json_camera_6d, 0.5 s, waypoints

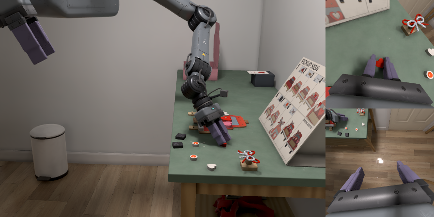R -249 -115 684, 43 84 33, 16 28 -95, 94. L 207 105 1122, 48 86 -17, -66 22 -72, 25. Camera 456, 0 -95 -30
{"right": {"position": [-0.249, -0.115, 0.684], "rotation": [0.888, -0.460, 0.015, 0.163, 0.283, -0.945], "gripper": 0.094}, "left": {"position": [0.207, 0.105, 1.122], "rotation": [0.581, -0.456, -0.674, -0.658, 0.224, -0.719], "gripper": 0.025}}

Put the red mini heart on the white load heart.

{"right": {"position": [-0.249, -0.115, 0.684], "rotation": [0.888, -0.460, 0.016, 0.163, 0.283, -0.945], "gripper": 0.094}, "left": {"position": [0.207, 0.091, 1.118], "rotation": [0.581, -0.456, -0.674, -0.659, 0.223, -0.718], "gripper": 0.014}}
